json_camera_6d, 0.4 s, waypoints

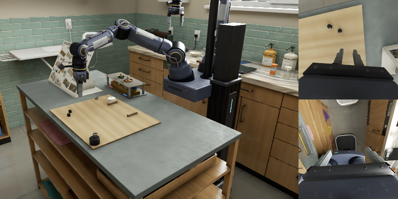R 186 -530 1797, -1 92 38, 76 -24 60, 110. L -359 -32 1303, -8 93 35, -41 -35 84, 30. Base. Camera 563, 1 -92 -38
{"right": {"position": [0.186, -0.530, 1.797], "rotation": [-0.649, -0.296, 0.701, 0.761, -0.241, 0.603], "gripper": 0.110}, "left": {"position": [-0.359, -0.032, 1.303], "rotation": [-0.907, 0.078, -0.414, -0.413, -0.351, 0.840], "gripper": 0.030}, "base": [0.000, 0.000, 0.000]}

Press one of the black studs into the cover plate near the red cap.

{"right": {"position": [0.186, -0.530, 1.797], "rotation": [-0.649, -0.297, 0.701, 0.761, -0.241, 0.602], "gripper": 0.110}, "left": {"position": [-0.397, 0.007, 1.255], "rotation": [-0.923, 0.033, -0.383, -0.368, -0.362, 0.856], "gripper": 0.030}, "base": [0.001, 0.000, 0.000]}
